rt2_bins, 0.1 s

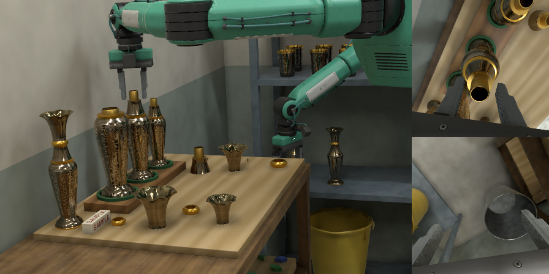R 561 -127 746, 0 0 -100, 0 100 0, 110. L 631 466 1098, 0 1 -100, -76 -65 -1, 44. Base. Camera -692 1599 1394, 67 -71 -24, -74 -67 -6

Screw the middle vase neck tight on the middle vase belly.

0 128 128 128 128 128 128 0 128 128 128 128 128 129 245 128 128 128
